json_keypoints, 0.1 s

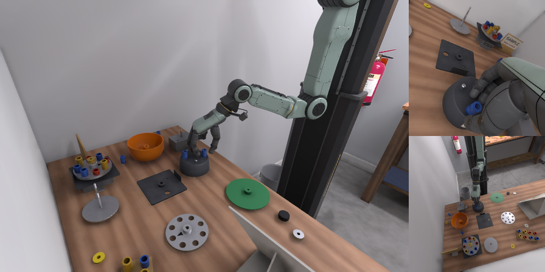R 497 -169 941, 0 0 -100, 87 -50 0, 35, tips 19 29 149, 31 83 150, 8 83 150, -13 49 79. Base. Camera 969 372 1401, -57 -66 -48, -77 64 3
{"arm": {"points": [496.2, -169.6, 1061.2, 473.1, -155.8, 941.1, 520.5, -183.0, 941.3], "thumb": [19.2, 29.0, 148.8], "index": [30.6, 82.7, 149.6], "middle": [7.9, 82.7, 149.6], "ring": [-13.4, 49.0, 79.4]}, "base": [0.0, 0.0, 0.000]}

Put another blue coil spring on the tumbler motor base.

{"arm": {"points": [495.5, -170.3, 1064.1, 472.2, -156.4, 944.0, 519.9, -183.8, 944.2], "thumb": [19.1, 29.1, 148.8], "index": [30.6, 82.8, 149.6], "middle": [7.9, 82.8, 149.5], "ring": [-13.4, 48.0, 79.3]}}
